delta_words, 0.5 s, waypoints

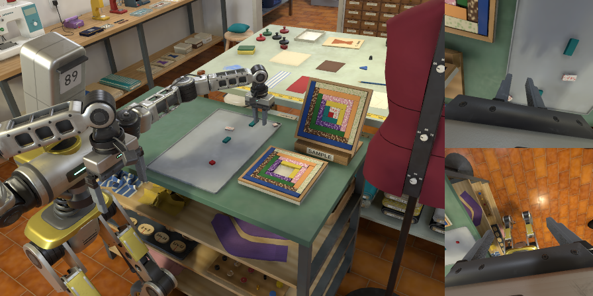R -267 558 678, 0 100 0, -57 0 -82, 110. L 90 839 1418, 0 100 0, -82 0 57, 29. Base. Camera 927, -4 56 83, 100 8 0

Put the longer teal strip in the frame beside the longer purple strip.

L left 35 down 3 away 99 tipaway 0 B500500500
